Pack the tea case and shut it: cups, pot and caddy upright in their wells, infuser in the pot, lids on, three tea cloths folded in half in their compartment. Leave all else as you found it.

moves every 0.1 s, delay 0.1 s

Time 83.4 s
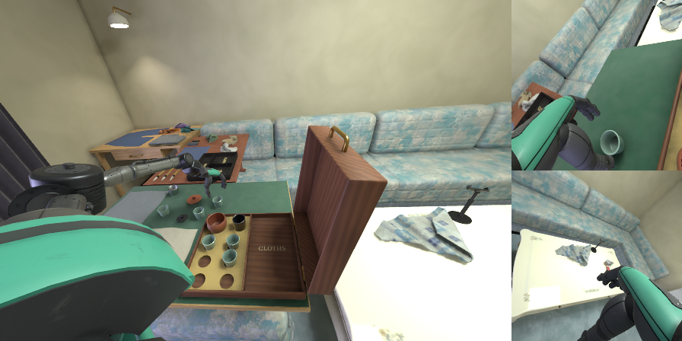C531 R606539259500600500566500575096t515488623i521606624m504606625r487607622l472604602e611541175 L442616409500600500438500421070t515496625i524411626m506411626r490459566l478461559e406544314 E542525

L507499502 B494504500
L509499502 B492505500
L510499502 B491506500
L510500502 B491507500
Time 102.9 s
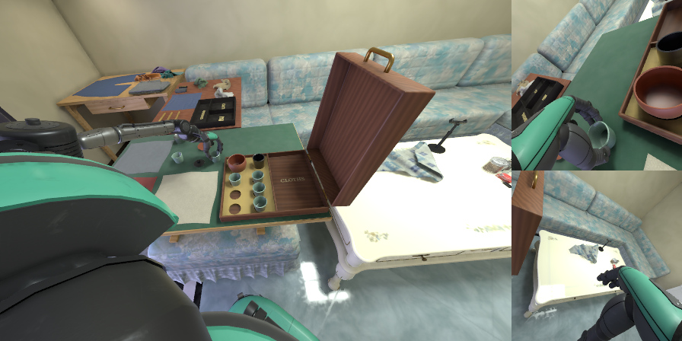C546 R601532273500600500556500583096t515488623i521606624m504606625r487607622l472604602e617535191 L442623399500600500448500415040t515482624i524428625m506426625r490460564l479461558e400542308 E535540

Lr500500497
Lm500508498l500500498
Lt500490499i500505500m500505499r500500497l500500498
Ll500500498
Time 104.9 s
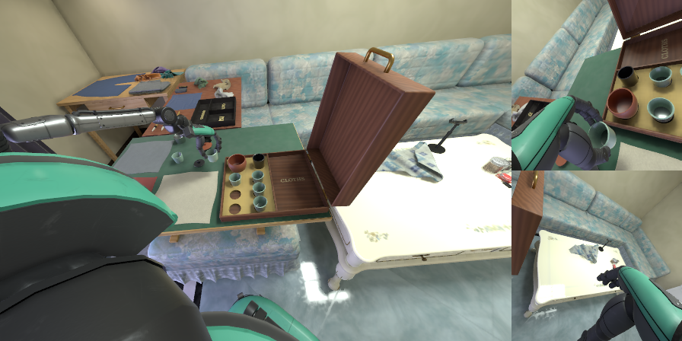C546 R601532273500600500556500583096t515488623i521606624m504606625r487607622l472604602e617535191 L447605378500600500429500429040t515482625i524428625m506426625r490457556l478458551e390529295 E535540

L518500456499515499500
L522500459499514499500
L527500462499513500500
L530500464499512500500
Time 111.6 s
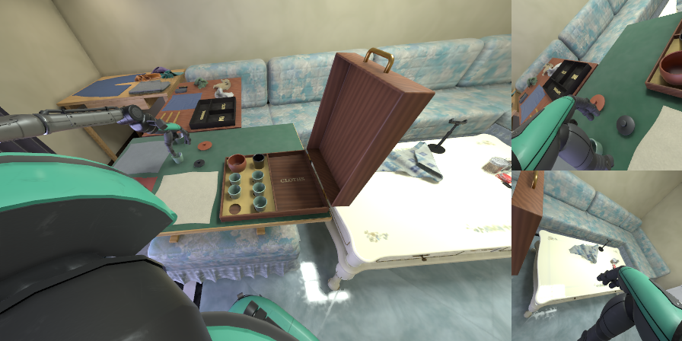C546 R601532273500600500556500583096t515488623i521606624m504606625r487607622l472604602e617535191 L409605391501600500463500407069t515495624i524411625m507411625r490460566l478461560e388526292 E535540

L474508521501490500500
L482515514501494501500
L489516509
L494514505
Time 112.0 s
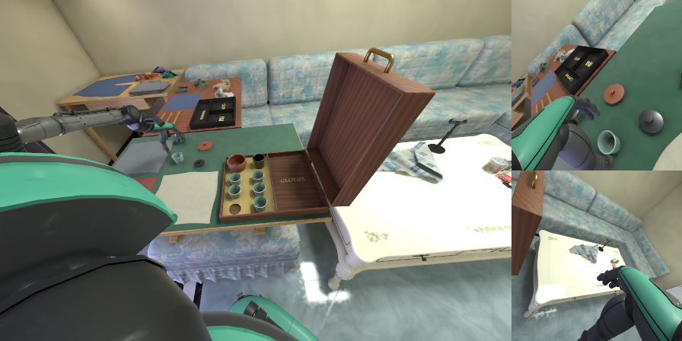C546 R601532273500600500556500583096t515488623i521606624m504606625r487607622l472604602e617535191 L400608399501600500475500403069t515495624i524411625m507411625r490460566l478461560e392532298 E535540

L497508502
hold
hold
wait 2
L498505500
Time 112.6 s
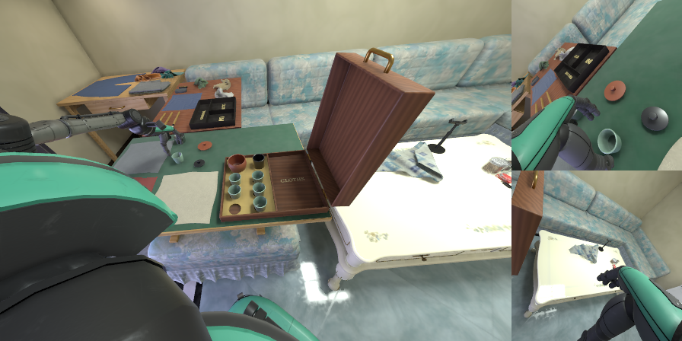C546 R601532273500600500556500583096t515488623i521606624m504606625r487607622l472604602e617535191 L398612401500600500475500403069t515495624i524411625m507411625r490460566l478461560e393534300 E535540

L496510501
L496513501
L496515501
L498516500
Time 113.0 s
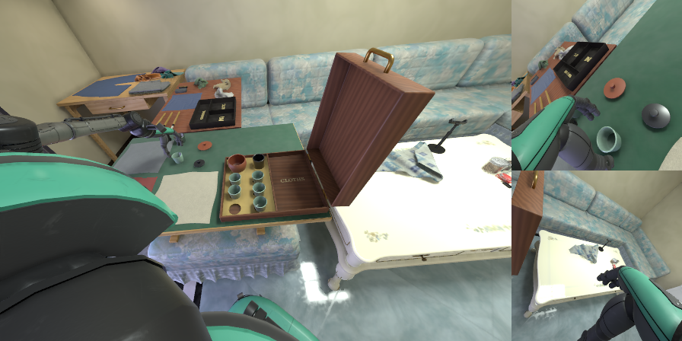C546 R601532273500600500556500583096t515488623i521606624m504606625r487607622l472604602e617535191 L397615401500600500475500403069t515495624i524411625m507411625r490460566l478461560e394535301 E535540

L499515500
L500513500
L500511500
L500506500
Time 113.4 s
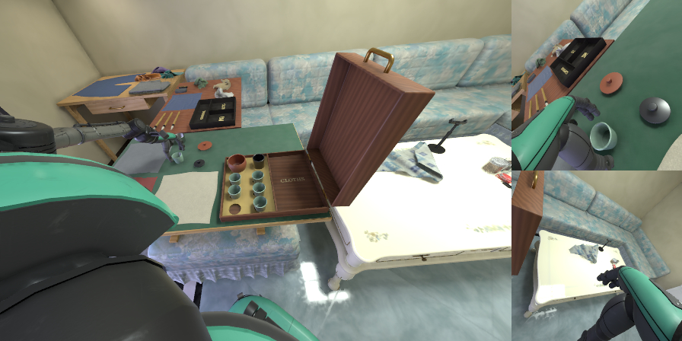C546 R601532273500600500556500583096t515488623i521606624m504606625r487607622l472604602e617535191 L396622401500600500475500403069t515495624i524411625m507411625r490460566l478461560e396538303 E535540

hold
hold
Lt500494500i500506500m500506500
L500500500t500488500i500512500m500511500
Lt500488500i500513500m500512500
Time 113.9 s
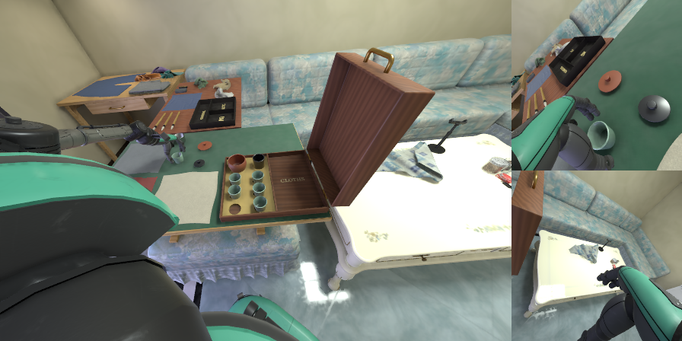C546 R601532273500600500556500583096t515488623i521606624m504606625r487607622l472604602e617535191 L396623401500600500475500403067t515495624i524412625m507412625r490460566l478461560e396539304 E535540

Lt500489500i500512500m500512500
Lt500490500i500505500m500510500
Li500505500m500501500
Lt500500499i500501500m500501500
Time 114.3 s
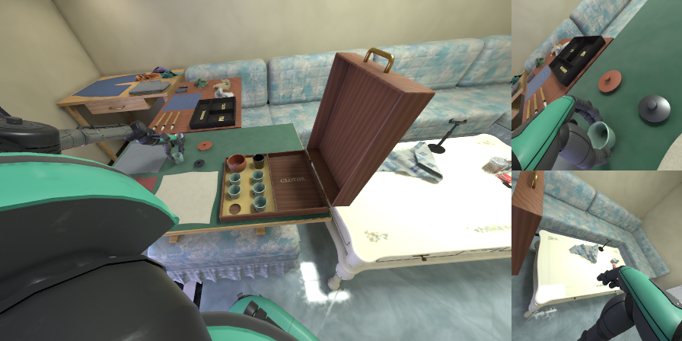C546 R601532273500600500556500583096t515488623i521606624m504606625r487607622l472604602e617535191 L396624401500600500475500403041t515483625i524427625m507425626r490460566l478461560e396539304 E535540

Lt500494499i499503500m499504499r500500499l501500499
Lt501489498i499506499m499508498r500500497l501500497
Lt501487498
Lt501485498i499508499m500509498r500500497l501500497
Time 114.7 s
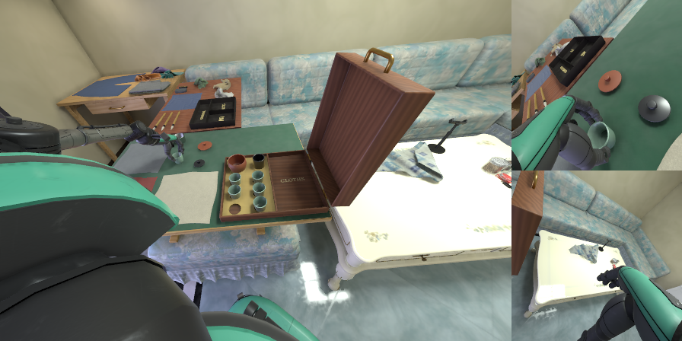C546 R601532273500600500556500583096t515488623i521606624m504606625r487607622l472604602e617535191 L396624401500600500475500403040t515482624i524428625m506426626r490460565l479461559e396539304 E535540

Lr500500497l501500497
hold
Lr500500497l500500498
Lt500485497r500499497l500500498
hold
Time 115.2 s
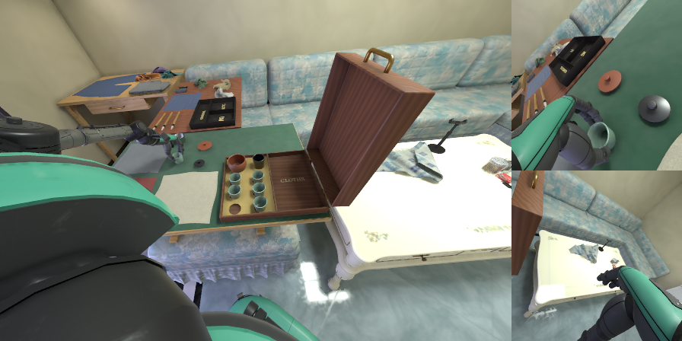C546 R601532273500600500556500583096t515488623i521606624m504606625r487607622l472604602e617535191 L396624401500600500475500403039t515482625i523429626m506427626r490460560l479461554e396539304 E535540

hold
L500493500r500499498l500499499
L500487500
L500479500
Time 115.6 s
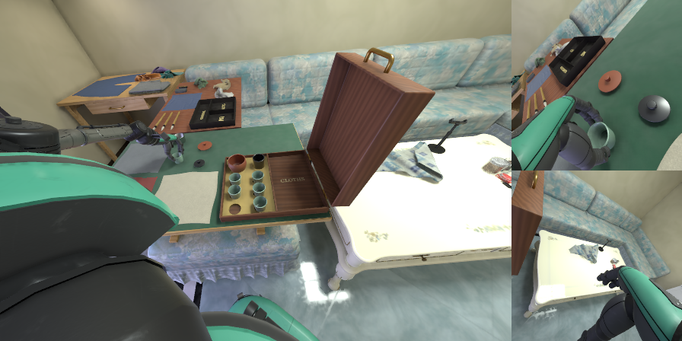C546 R601532273500600500556500583096t515488623i521606624m504606625r487607622l472604602e617535191 L396623401500600500475500403039t515482624i523429626m506427626r490459558l479461553e396538303 E535540

L500474499r500499499l500499499
L503470496500501500500
L509471491500502500500
L519478482500506499500
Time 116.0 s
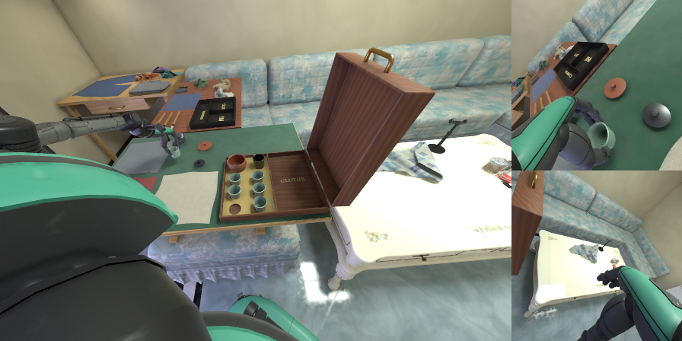C546 R601532273500600500556500583096t515488623i521606624m504606625r487607622l472604602e617535191 L396613400500600500475500403039t515482624i523429626m506427626r490458557l478459551e393534300 E535540

L527488473499511499500
L532494469499513500500
L533498468500513500500e491489481
L534500468500512499500
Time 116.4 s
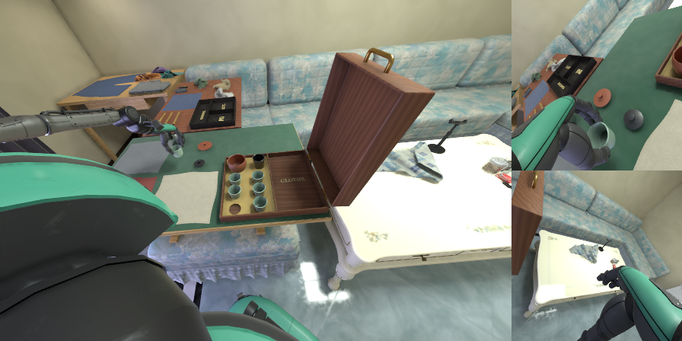C546 R601532273500600500556500583096t515488623i521606624m504606625r487607622l472604602e617535191 L407606391500600500462500407039t515482624i523429626m506427626r490458556l478459551e389526292 E535540

L533500467499512499500
L533500467499512499500
L533500468500513500500
L533500468500513500500
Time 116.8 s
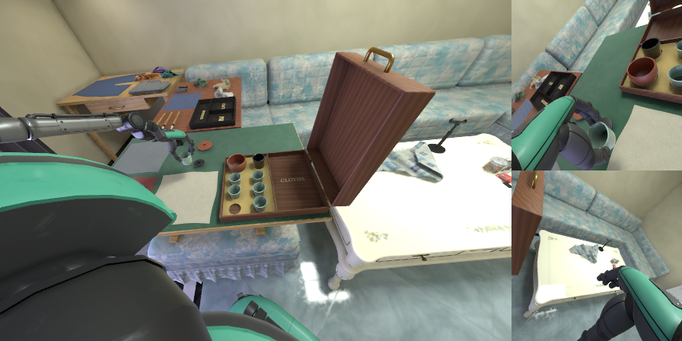C546 R601532273500600500556500583096t515488623i521606624m504606625r487607622l472604602e617535191 L421606377500600500446500416039t515482624i523429626m506427626r490458556l478459551e386522285 E535540

L533499468499512499500
L533499468499512499500
L533499468499512500500
L533499468499512500500
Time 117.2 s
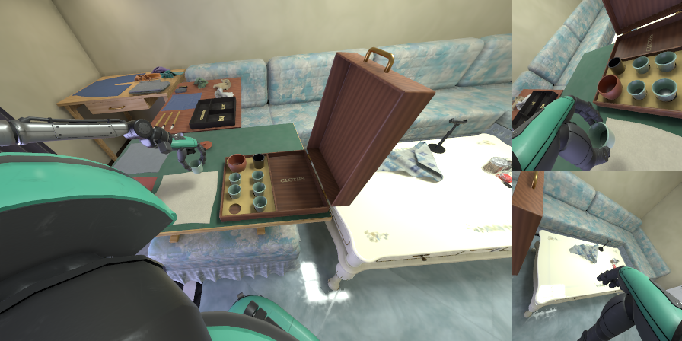C546 R601532273500600500556500583096t515488623i521606624m504606625r487607622l472604602e617535191 L436606363500600500432500427039t515482624i523429626m506427626r490458556l478459551e385519281 E535540

L533499468500512499500
L532499468500512499500
L532500468499512500500
L533500468499512500500
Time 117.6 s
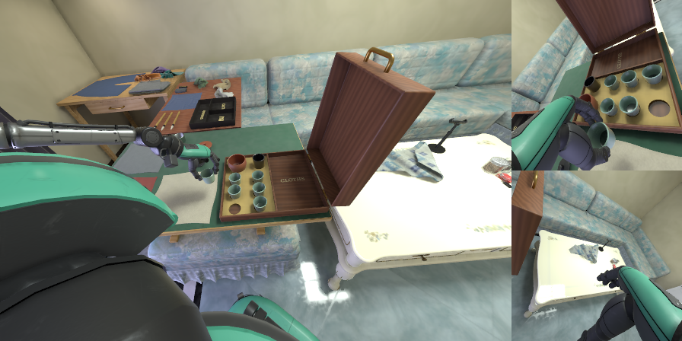C546 R601532273500600500556500583096t515488623i521606624m504606625r487607622l472604602e617535191 L448606351500600500421500438039t515482624i523429626m506427626r490458556l478459551e385516279 E535540

L533499468500512499500
L532499469500512499500
L530501472500511499500
L523507478499508500500
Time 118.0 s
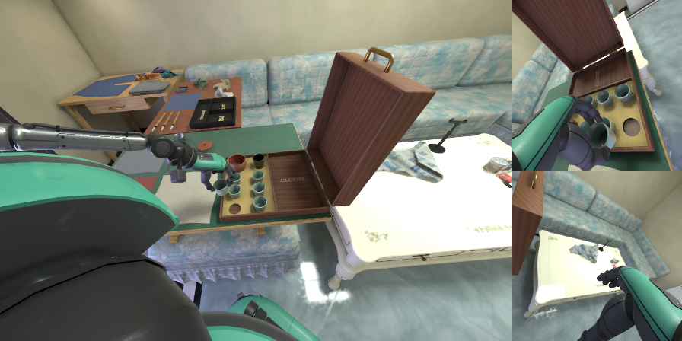C546 R601532273500600500556500583096t515488623i521606624m504606625r487607622l472604602e617535191 L462606338500600500411500453039t515482624i523429626m506427626r490458556l478459551e386515281 E535540

L515513486500505500500
L508515492
L502513497
L500507500
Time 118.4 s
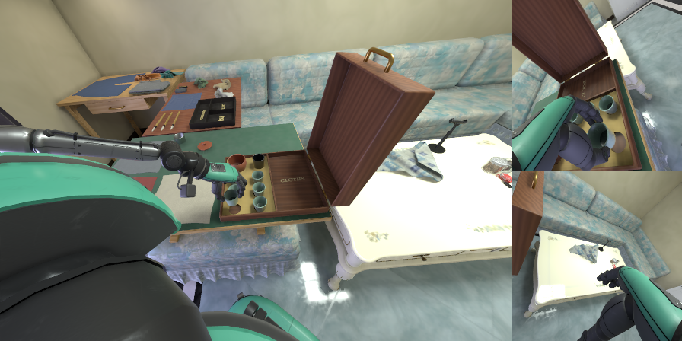C546 R601532273500600500556500583096t515488623i521606624m504606625r487607622l472604602e617535191 L471611329500600500407500463039t515482624i523429626m506427626r490458556l478459551e387518286 E535540

hold
hold
hold
L499506499
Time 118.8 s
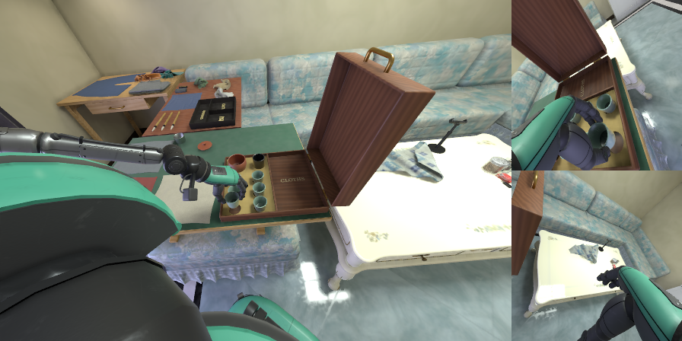C546 R601532273500600500556500583096t515488623i521606624m504606625r487607622l472604602e617535191 L471612329500600500407500463039t515482624i523429626m506427626r490458556l478459551e388518287 E535540

L499511499
L500513499
L500513500
L500512500
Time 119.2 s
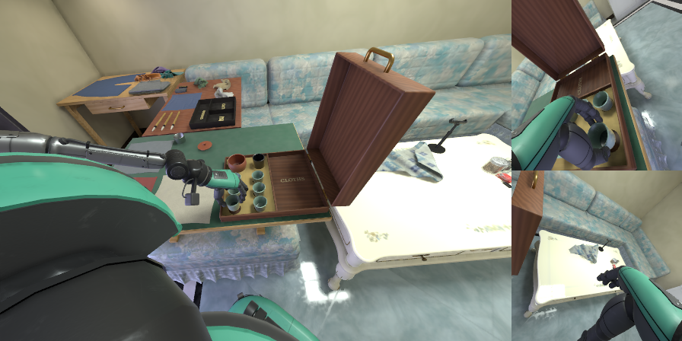C546 R601532273500600500556500583096t515488623i521606624m504606625r487607622l472604602e617535191 L471616329500600500407500463039t515482624i523429626m506427626r490458556l478459551e388520289 E535540

L500509500
L500508500
L500508500
hold
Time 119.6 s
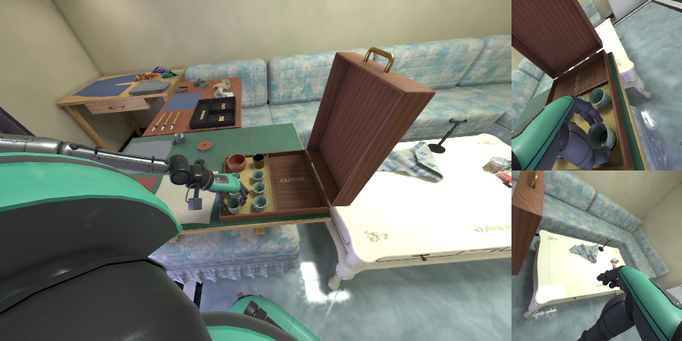C546 R601532273500600500556500583096t515488623i521606624m504606625r487607622l472604602e617535191 L471621329500600500407500463039t515482624i523429626m506427626r490458556l478459551e389522291 E535540

L500501500
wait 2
Lt501489498i500505499m500506498l500499500
Lt500496500i500502500m500502500
Lt500501500i500499500m500499500l500501500
Lt500501500i500498500l500501500
Lt500501500i500498500m500498500
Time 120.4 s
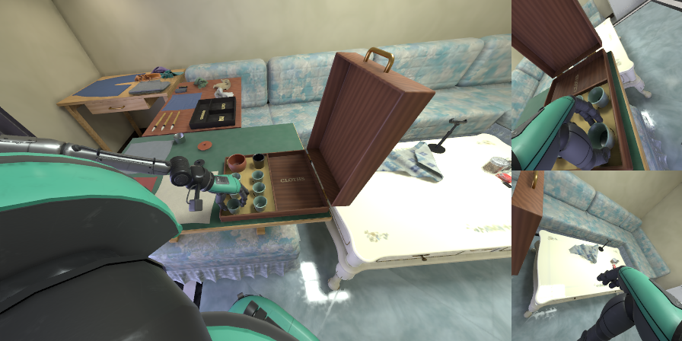C546 R601532273500600500556500583096t515488623i521606624m504606625r487607622l472604602e617535191 L471622329500600500407500463041t515483624i524429626m506426626r490458556l478458551e389523291 E535540

Lt500502500i500497500m500497500
Lt500505500i500493500m500494500r500501501l501500501
Lt500508500i500489500m500491500r500501504
Lt500505500l501501505
Lr500501507l500501504
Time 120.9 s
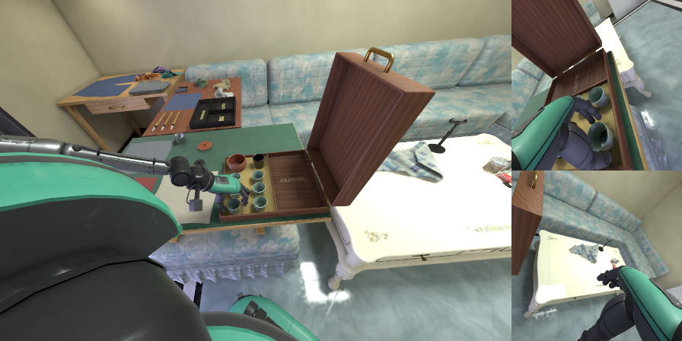C546 R601532273500600500556500583096t515488623i521606624m504606625r487607622l472604602e617535191 L471622329500600500407500463057t515490625i524418626m506418626r490459559l478459552e389523291 E535540

hold
Lr500501505l500500502
hold
Ll500500502
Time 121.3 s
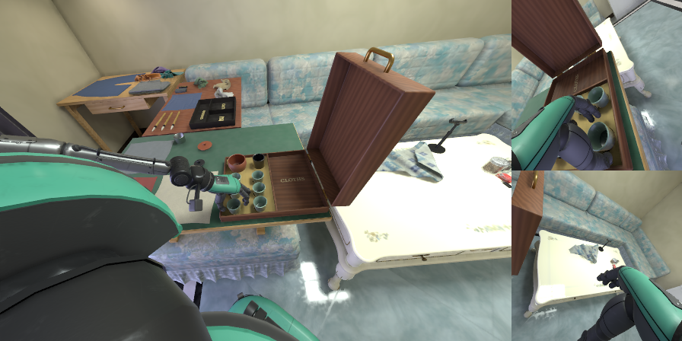C546 R601532273500600500556500583096t515488623i521606624m504606625r487607622l472604602e617535191 L471622329500600500407500463061t515491624i524416626m506415626r490460565l478460556e389523291 E535540

hold
Ll500500502
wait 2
L500494500
L499486500
L499478500
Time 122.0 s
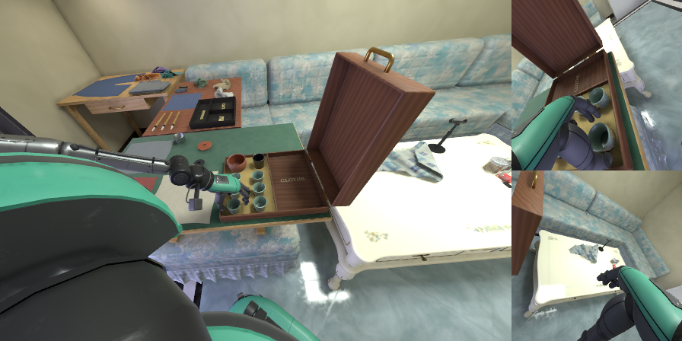C546 R601532273500600500556500583096t515488623i521606624m504606625r487607622l472604602e617535191 L471621329500600500407500463061t515491624i524416626m506415626r490460566l478460559e389523291 E535540

L499473501
L497471504499499500500e495489484
L492472509499497500500t500501500i500499500
L482480520500493500500
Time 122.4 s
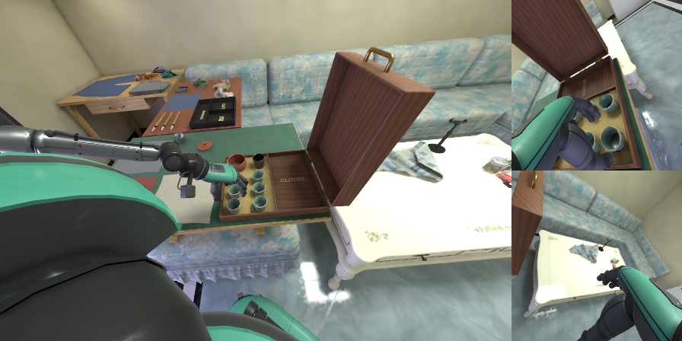C546 R601532273500600500556500583096t515488623i521606624m504606625r487607622l472604602e617534191 L470609330500600499407500462061t515491624i524416626m506415626r490460566l478460559e387517286 E535540

L472490531500488500500i500498500m500498500
L467497537500485500500
L466499538500485500500t500502500
L466498538500485500500
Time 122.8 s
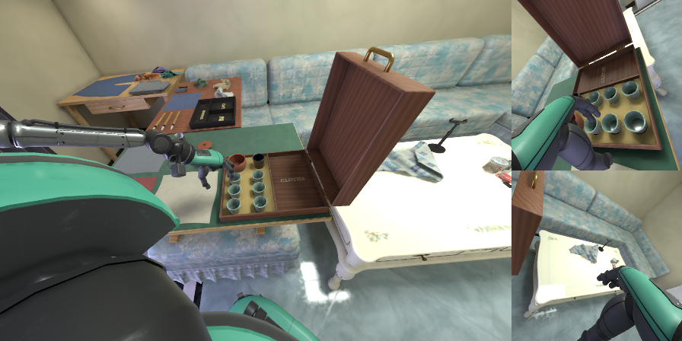C546 R601532273500600500556500583096t515488623i521606624m504606625r487607622l472604602e617534191 L458605343501600500416500446063t514492624i524414626m506414626r490460566l478460559e386515281 E535540

L466498537500485501500i500499500m500499500
L466499537500485501500
L467499538500485501500t501502500i500498500m500498500
L466499538500485500500
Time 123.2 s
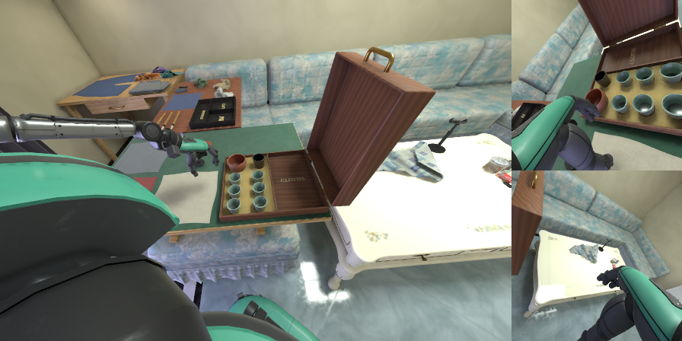C546 R601532273500600500556500583096t515488623i521606624m504606625r487607622l472604602e617534191 L445604357501600499428500431065t514493624i524413626m506413626r490460566l478460559e386516281 E535540

L466499537501485500500t500502500i500498500m500498500
L466498537501485501500
L467498537500486501500t500502500i500498500m500498500
L467498538500486501500
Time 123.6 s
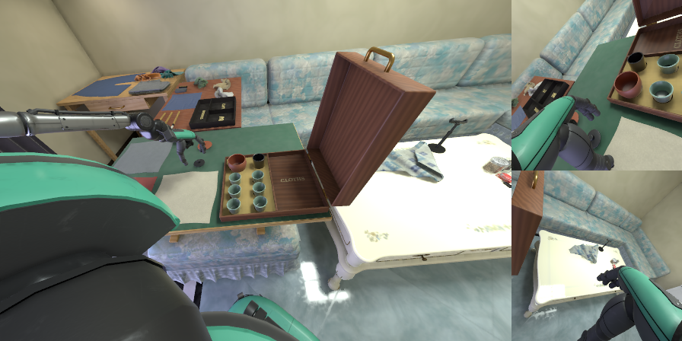C546 R601532273500600500556500583096t515488623i521606624m504606625r487607622l472604602e617535191 L429603375501600499447500415069t515495625i524411626m506411626r490460566l478460559e387519285 E535540

L466499538501485501500t500502500
L466499538501485501500
L467499537501485501500t500502500i500499500m500498500
L469498534501486501500t500501500
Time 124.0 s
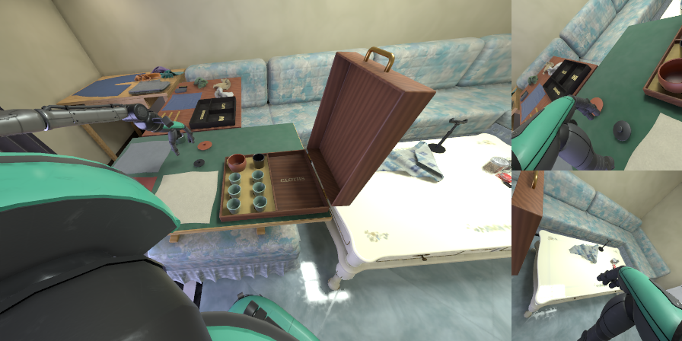C546 R601532273500600500556500583096t515488623i521606624m504606625r487607622l472604602e617534191 L414603391501600499467499406072t515497625i524410626m506410626r490460566l478460559e389524292 E535540

L472498531500487501500t500501500i500498500
L476499526500490501500
L481499521501492500500
L487499516501494500500
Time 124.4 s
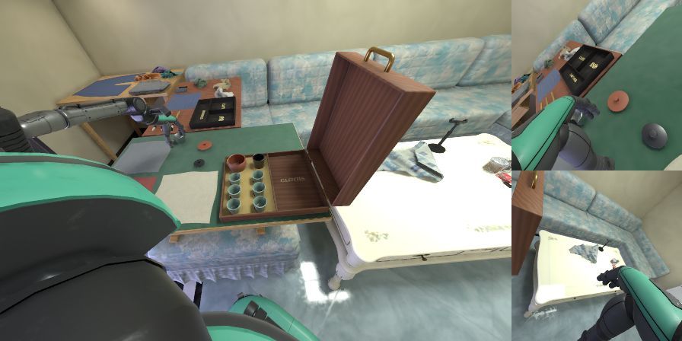C546 R601532273500600500556500583096t515488623i521606624m504606625r487607622l472604602e617534191 L403603404501600499483499401075t515498625i524408626m506408626r490460566l478460559e393531299 E535540

L491499510501496501500
L496499505
hold
L500500500500500500500
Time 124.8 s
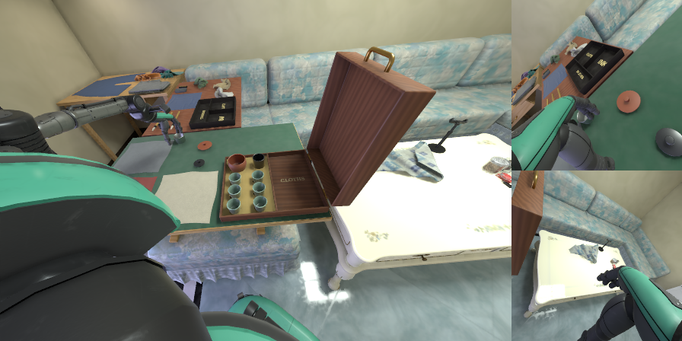C546 R601532273500600500556500583096t515488623i521606624m504606625r487607622l472604602e617534191 L399602408500600500488500401075t515498625i524408626m506408626r490460566l478460559e395534302 E535540

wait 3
L501500499 B500501500
L503499497 B500503500
L505500496 B500506500
L506500495 B501509500
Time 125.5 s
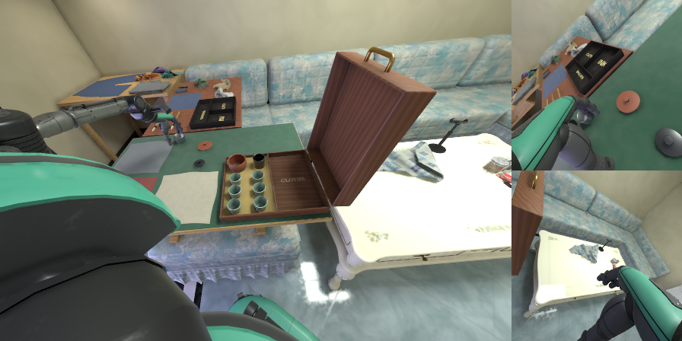C546 R601532273500600500556500583096t515488623i521606624m504606625r487607622l472604602e617534191 L400602407500600500488500401075t515498625i524408626m506408626r490460566l478460559e395534302 E535540

L507501494 B501511500
L509501493 B501512500
L511500491 B500513500
L512498490 B501514500
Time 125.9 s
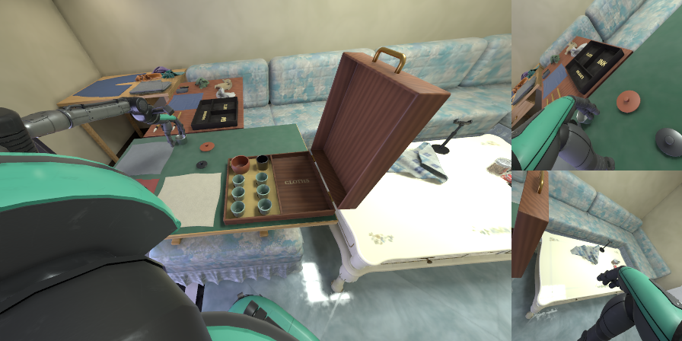C546 R601532273500600500556500583096t515488623i521606624m504606625r487607622l472604602e618534190 L404603404500600500488500401075t515498625i524408626m506408626r490460566l478460559e394532299 E535540

L512499490 B501515500
L512500491 B501516500
L512500491 B501516500
L511500491 B501515500
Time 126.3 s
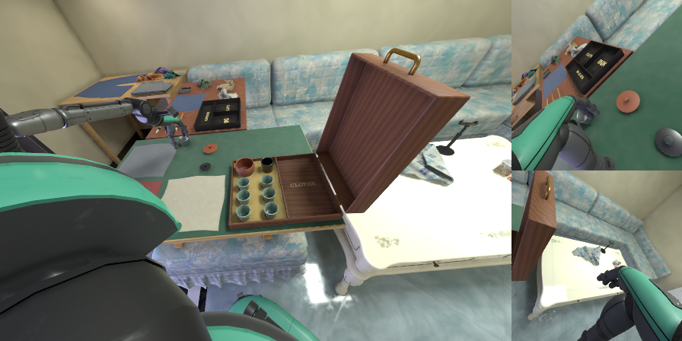C546 R601532273500600500556500583096t515488623i521606624m504606625r487607622l472604602e617534190 L409602400500600500488500401075t515498625i524408626m506408626r490460566l478460559e392529297 E535540

L511500491 B501514500
L511499491 B500512500
L509499493 B500511500
L507499494 B500509500
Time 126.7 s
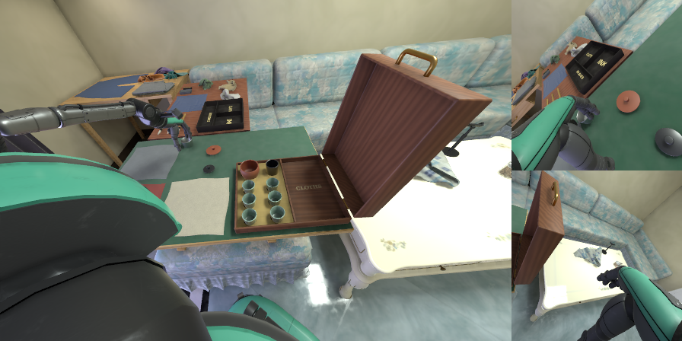C546 R601532273500600500556500583096t515488623i521606624m504606625r487607622l472604602e617534191 L413602397500600500488500401075t515498625i524408626m506408626r490460566l478460559e391526295 E535540

L505499495 B501507500
L504499497 B501504500
hold
hold
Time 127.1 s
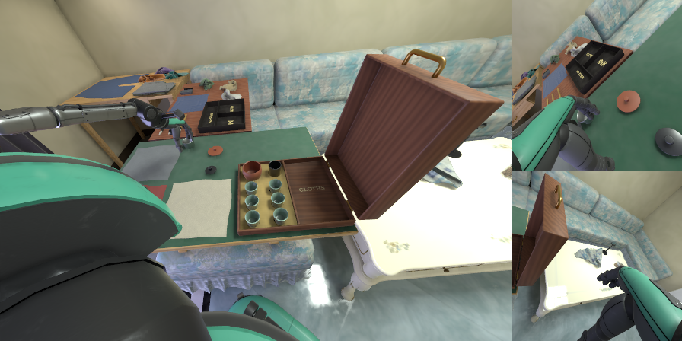C546 R601532273500600500556500583096t515488623i521606624m504606625r487607622l472604602e617534191 L416602395500600500488500401075t515498625i524408626m506408626r490460566l478460559e391525294 E535540

hold
hold
hold
hold
